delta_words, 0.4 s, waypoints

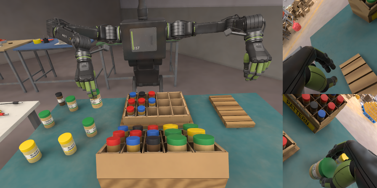R -237 340 603, 0 100 1, 20 1 -98, 44, tips 15 15 125, 23 74 125, 6 74 125, -10 41 58, -22 41 52. L 438 313 617, -1 100 1, 5 0 100, 15, tips 15 -32 124, 24 -62 126, 7 -62 125, -10 -41 66, -21 -39 59. Base. Camera 1317, -4 51 86, 100 7 0

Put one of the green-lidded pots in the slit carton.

R right 119 up 1 away 37 ccw 3 close 15t501512499i500495500m500494498r500501499l500500500 L right 0 tipaway 0 close 1t500500500i500499500m501500499r500500499l501500500 B500500500
